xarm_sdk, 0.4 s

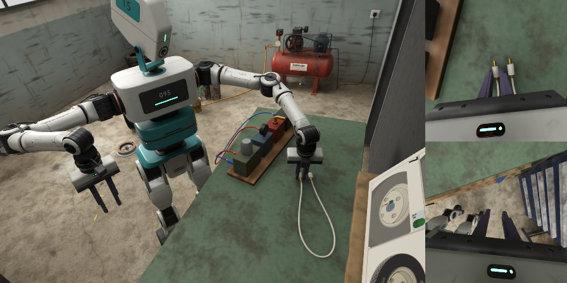R 420 -340 198, 4 0 -100, 13 -99 0, 34. L 552 380 14, -16 12 -98, 62 79 0, 16. Base. Camera 1120 -269 853, -73 34 -60, 49 86 -11
right.set_servo_cartesian([420.0, -340.0, 198.0, 179.8, -2.3, 7.7])
right.set_gripper_position(228)
left.set_servo_cartesian([552.1, 380.0, 14.2, -179.9, -11.7, 142.0])
left.set_gripper_position(109)
base.move(0.0, 0.0, 0.0)

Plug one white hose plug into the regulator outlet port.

right.set_servo_cartesian([420.4, -339.7, 198.0, 179.7, -2.2, 7.7])
left.set_servo_cartesian([553.2, 356.4, 41.3, -180.3, -11.4, 140.1])
left.set_gripper_position(3)
